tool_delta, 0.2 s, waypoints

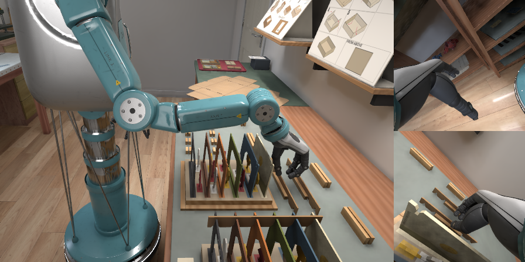R 260 414 537, 0 100 0, 100 0 5, 14, tips 15 32 124, 21 62 126, 4 61 125. L -298 736 1213, -1 100 0, -97 -1 -23, 96, tips 15 12 123, 21 -106 124, 4 -106 125. Base. Camera 1317, 3 49 87, 100 -5 0

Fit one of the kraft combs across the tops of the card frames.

R500500503500500500501t500500500i500500500m500500500 L500500500
